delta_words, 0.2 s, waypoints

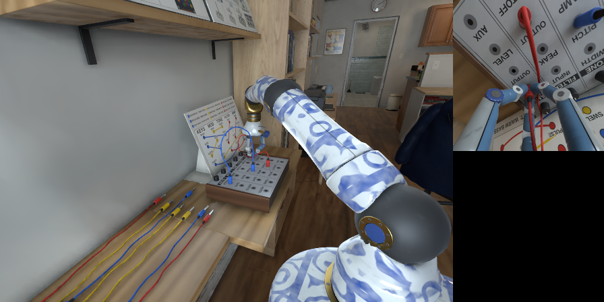R 99 384 873, -1 100 1, -100 -1 5, 6, tips 0 -10 146, 10 5 146, -10 7 145. Base. Camera 459, -2 39 92, 100 4 0

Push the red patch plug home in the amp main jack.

R right 0 open 31t500531478i465480467m535478468 B500500500
